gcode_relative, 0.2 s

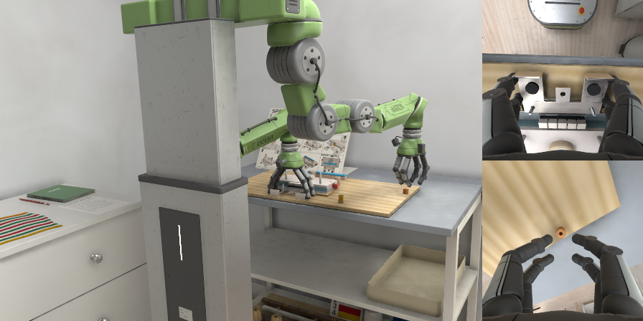R 597 -348 64, 0 0 -100, 87 -50 0, 29, tips 18 -22 146, 18 23 146, -18 23 146, -18 -23 147. L 407 10 27, 1 0 -100, -1 100 0, 126, tips 18 76 145, 18 -75 145, -18 -75 146, -18 76 145. Base. Camera -973 -782 485, 79 58 -21, 58 -81 -5

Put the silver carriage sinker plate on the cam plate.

T1 G91 G1 X0.0 Y0.0 Z0.0 A0.0 B0.0 C0.0 S29.3
T2 G91 G1 X-0.1 Y0.1 Z-0.6
T2 M100 (thumb) -0.1 16.2 -5.1
T2 M100 (index) 0.0 -25.2 -5.6
T2 M100 (middle) 0.0 -30.1 -6.9
T2 M100 (ring) 0.0 32.0 -8.0
